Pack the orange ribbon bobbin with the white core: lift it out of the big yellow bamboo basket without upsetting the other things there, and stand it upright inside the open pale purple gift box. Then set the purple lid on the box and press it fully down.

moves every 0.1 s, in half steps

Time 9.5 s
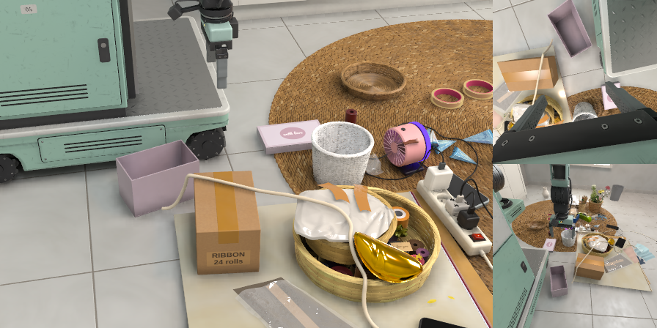C536 R489683589500600500477500597110e487540599

R500498500
R512502496
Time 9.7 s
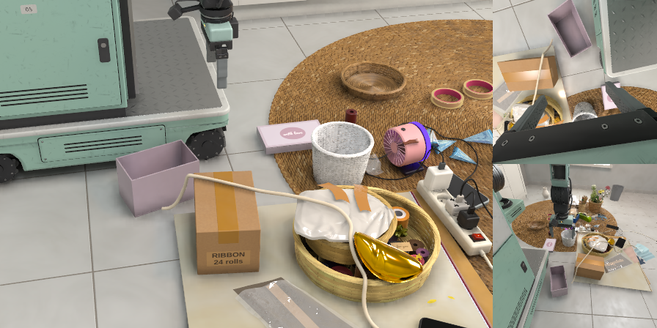C536 R489683589500600500477500597110e487539598

R532508489500498500460
R556514481500494500460
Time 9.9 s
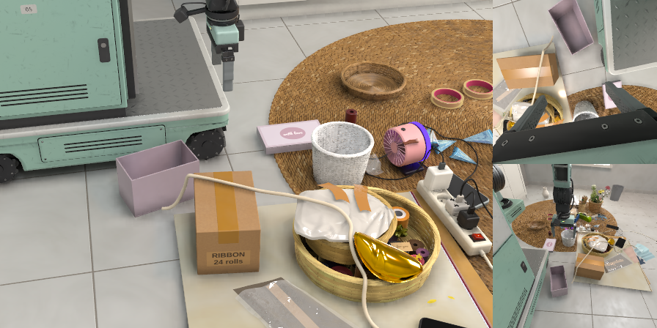C536 R494684588500600500476500597110e485541596

R578520473500490500460
R591524466500488500460
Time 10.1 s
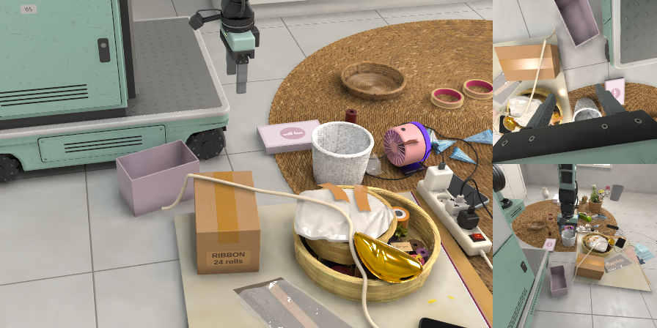C536 R502687584499600500472500596070e483544592

R599526464500488498490e511550456
R601526464500486498500e517554458
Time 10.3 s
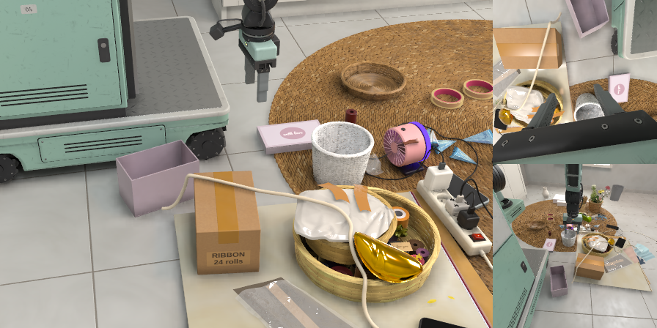C536 R513690580500600500468500595070e484549587

R599526464500484500500e525558462
R601528462498482500500e531560465
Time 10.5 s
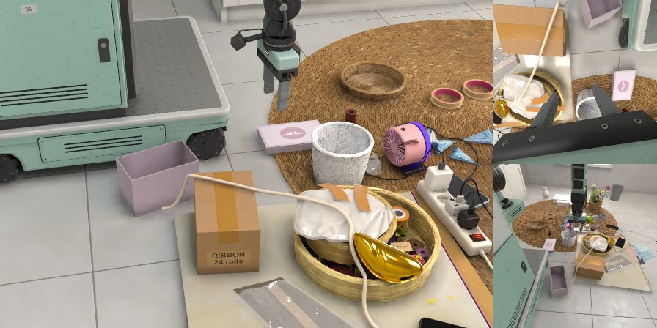C536 R524693576499600501462499592064e487556583

R601526462498482498500
R601526464500482498500
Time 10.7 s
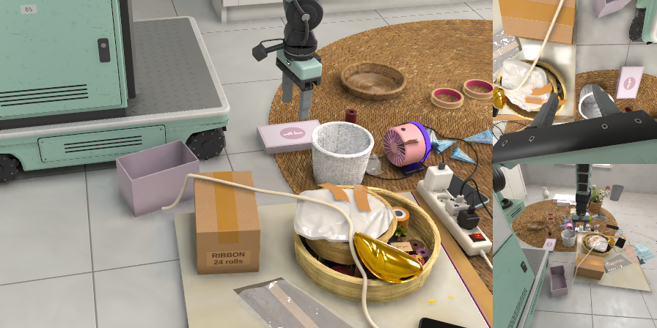C536 R535696572500600500456500590064e490562579

R601526464500482498500
R599526464498482500500
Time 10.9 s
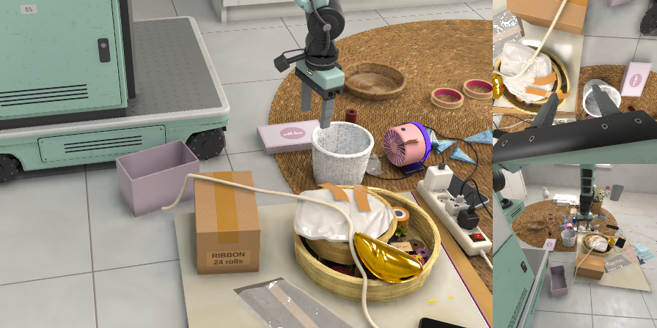C536 R545699569500600501450499587064e494570576

R601526464498482500500
R601526464498482498500e546580487
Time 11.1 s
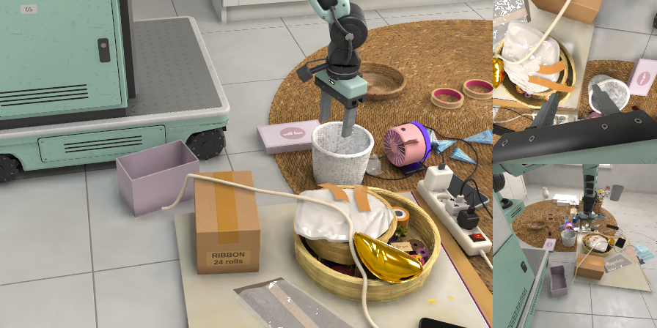C536 R556702565499600500444499583064e499577575

R601528462500484498500
R599526462500486498500
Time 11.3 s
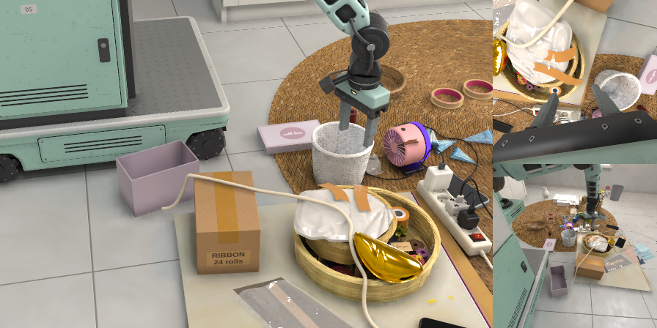C536 R567705561500600501440499580064e504586574

R603526464498486498500
R595524466498488500500
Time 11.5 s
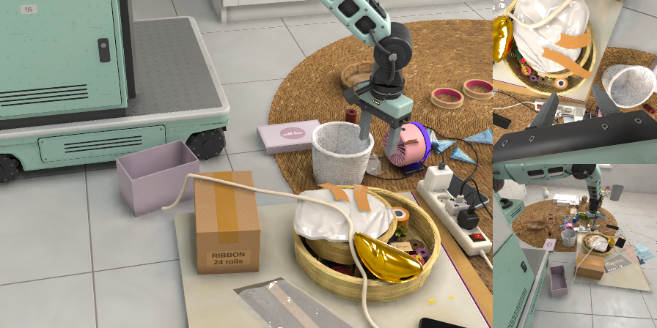C536 R578708557500600501436499576064e511596575

R589524468498490500500
R574518473498494498500
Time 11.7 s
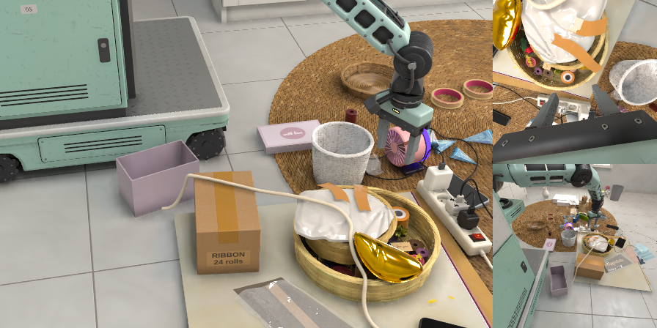C536 R587711554499600501433499574064e518605578

R554512479498496498500
R530504487
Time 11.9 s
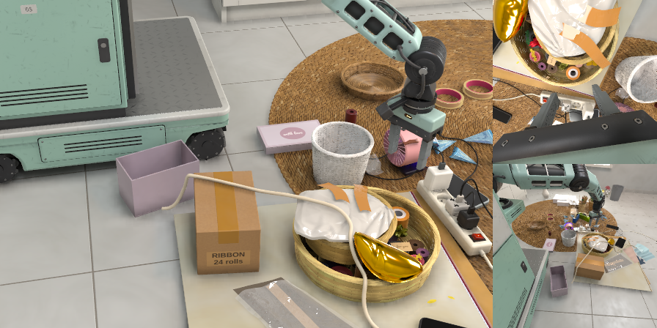C536 R591712552499600501432499574064e522611581

R512502496
R502498498
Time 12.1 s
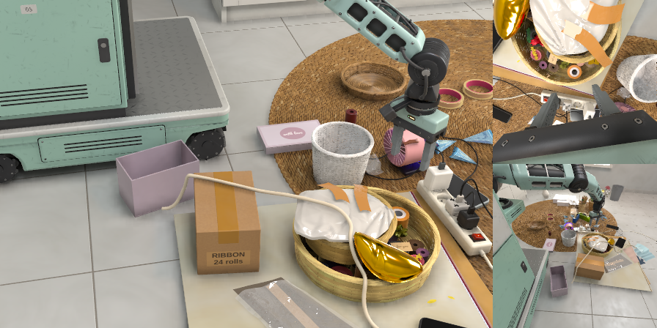C536 R592712552500600500432499574064e524613582

hold
hold
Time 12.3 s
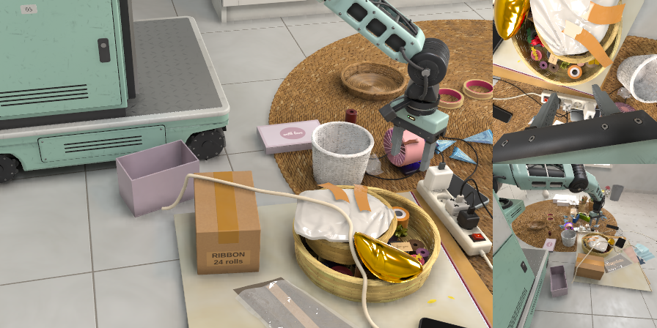C536 R592712551500600500432500574064e524613582

hold
R500496500
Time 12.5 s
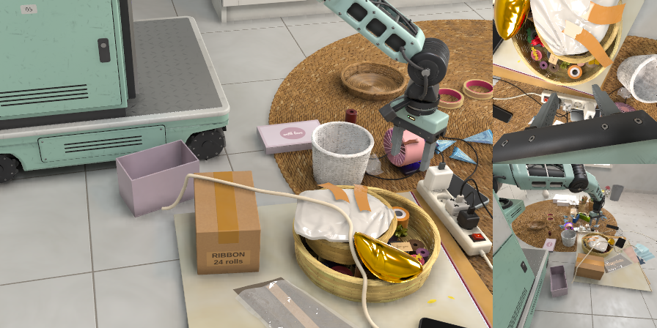C536 R592712551500600500432500574064e523613582

R498494500
hold
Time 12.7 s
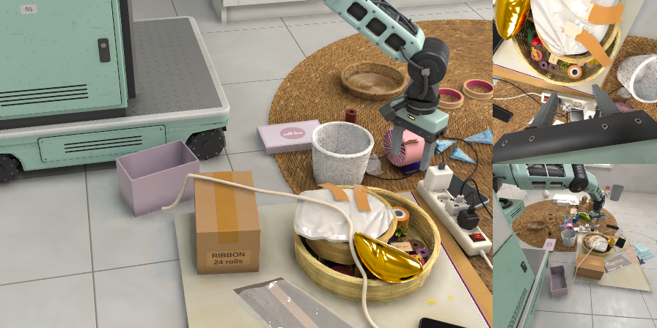C536 R592712551500600500432500574064e523613582

hold
hold
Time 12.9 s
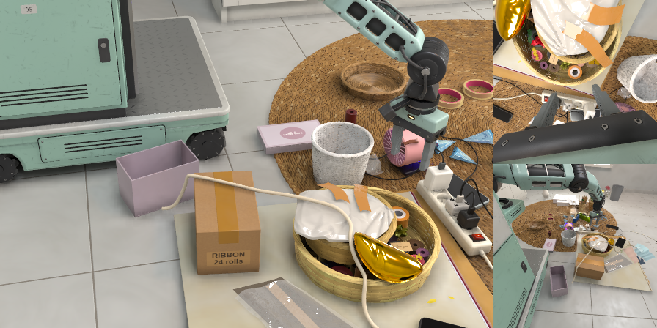C536 R592712551500600500432500574064e523613582

R500498500
R500508500e498514498
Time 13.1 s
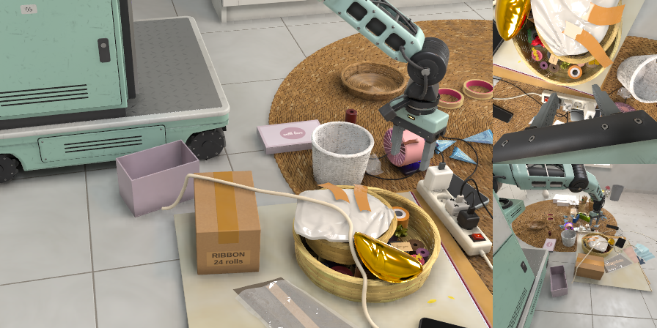C536 R592712551500600500432500574064e523613582

R500522500
R500538500e500542500
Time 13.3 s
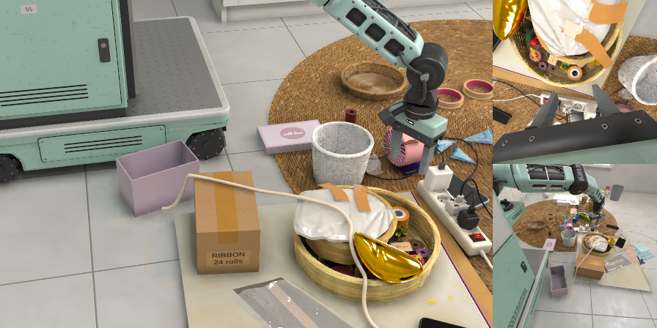C536 R592715551500600500432500574064e523616582

R500548500e500552500
R498552502e500552500
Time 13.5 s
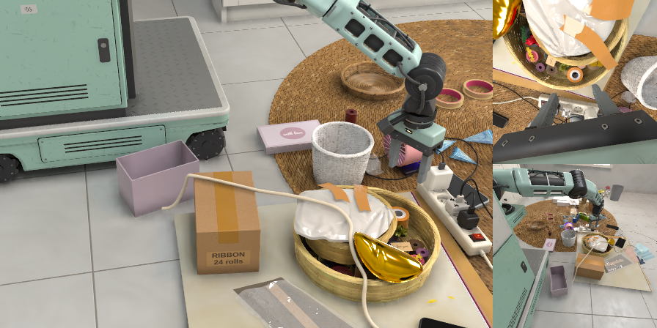C536 R592722551500600500432500574064e523621582

R500544502e498546498
R502542502e500546500
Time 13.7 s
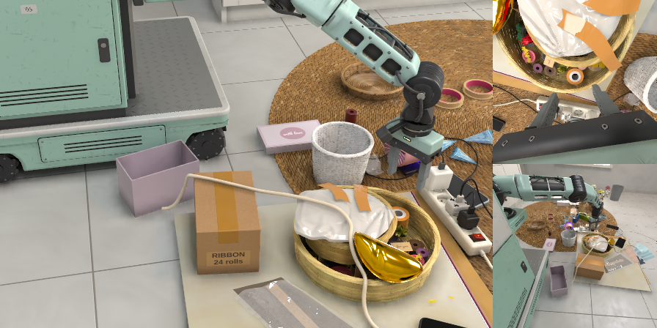C536 R592726551500600500432500574064e523626582

R500544500e500548500
R500538500e500542500
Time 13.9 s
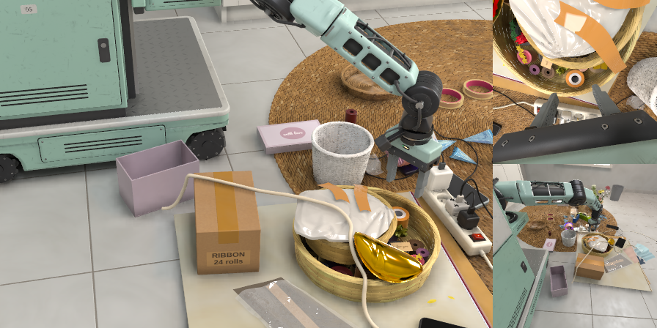C536 R592731551500600500432500574064e523631582

R500528500e496534498
R500512500
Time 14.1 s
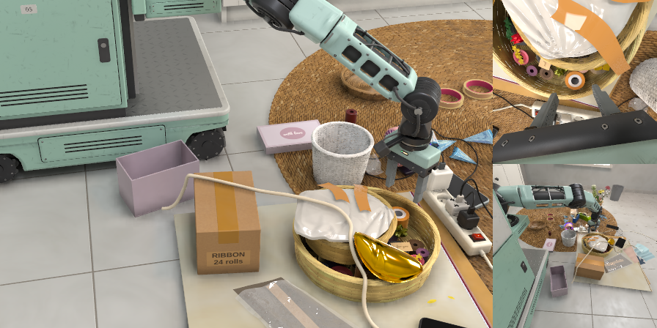C536 R592734551500600500432500574064e523635582

hold
hold
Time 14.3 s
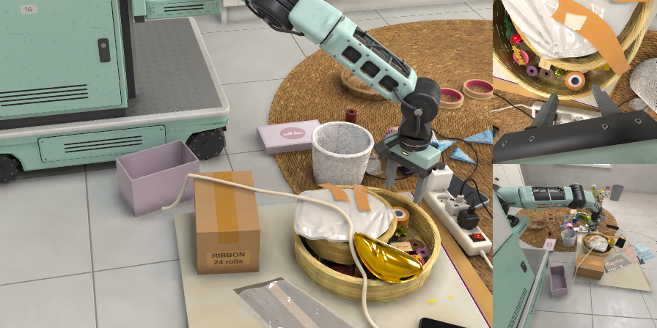C536 R592734551500600500432500574064e523635582

hold
hold
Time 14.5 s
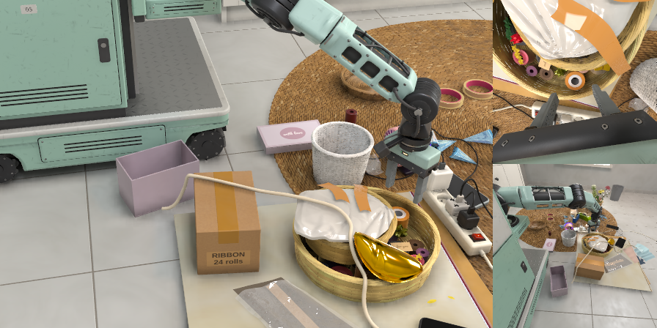C536 R592734551500600500432500574064e523635582

R498518500
R496538500
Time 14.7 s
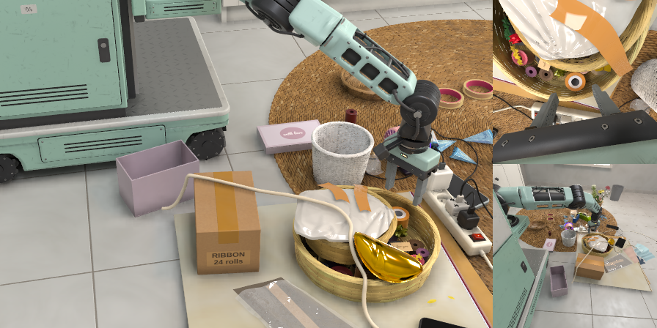C536 R592737551500600500432500574064e523636582

R496556500
R498562498
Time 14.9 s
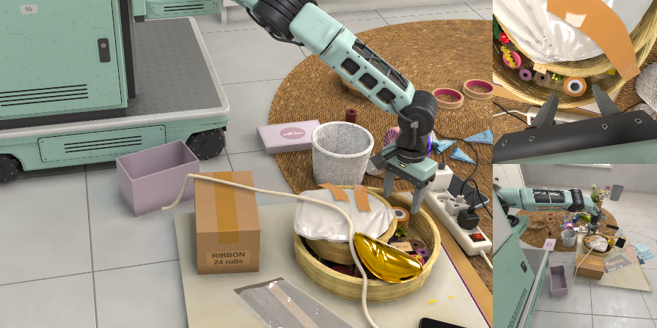C536 R592743551500600500432500574064e524641583

R498556500
R500542500
